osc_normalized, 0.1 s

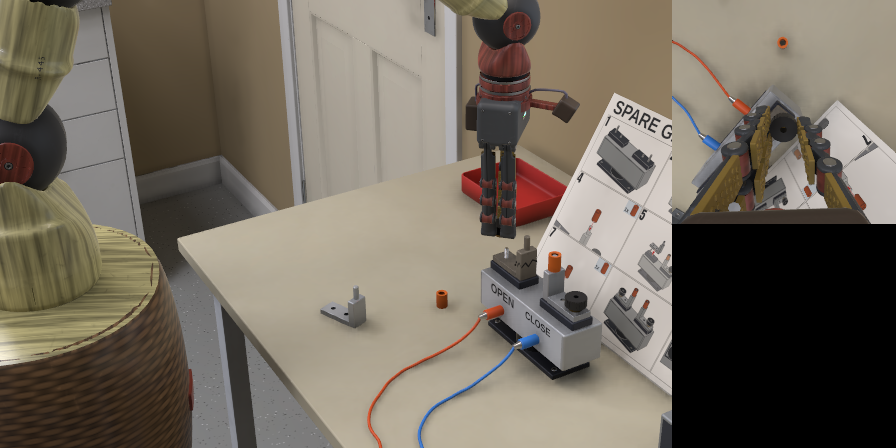R 638 67 158, 0 1 -100, 44 90 1, 26. Base. Camera 307 -1229 871, 7 88 -47, 99 -11 -5

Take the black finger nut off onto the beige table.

[-0.037, 0.102, -0.053, -0.010, 0.005, -0.215, 0.77, 0.000, 0.000, 0.000]
